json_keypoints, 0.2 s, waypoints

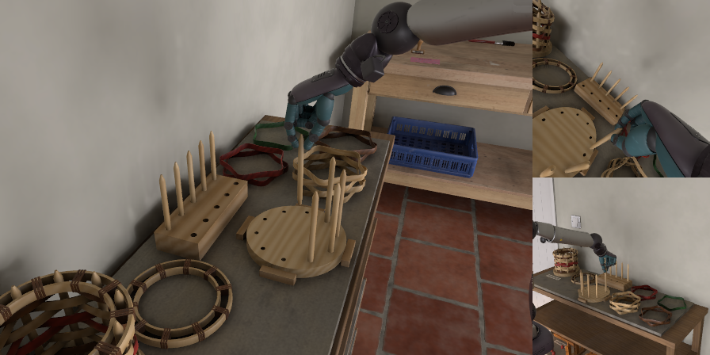R 574 -33 184, 7 1 -100, 99 15 7, 0, tips 21 41 124, 21 61 126, 6 35 74, -9 33 67, -20 34 60. Base. Camera 390 637 525, 31 -80 -52, -93 -36 1
{"arm": {"points": [565.4, -34.4, 303.6, 564.3, -34.6, 183.2, 584.0, -31.6, 184.6], "thumb": [20.7, 40.9, 124.4], "index": [21.4, 61.5, 125.6], "middle": [5.6, 34.9, 74.2], "ring": [-9.3, 32.7, 67.3], "little": [-19.9, 34.1, 60.5]}, "base": [0.0, 0.0, 0.000]}

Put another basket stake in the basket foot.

{"arm": {"points": [562.4, -36.4, 299.6, 561.0, -36.9, 179.2, 580.7, -33.8, 180.6], "thumb": [21.5, 47.5, 122.3], "index": [21.0, 56.1, 124.1], "middle": [5.6, 34.9, 74.1], "ring": [-9.5, 32.7, 67.4], "little": [-19.3, 34.2, 60.3]}, "base": [0.1, 0.0, 0.000]}
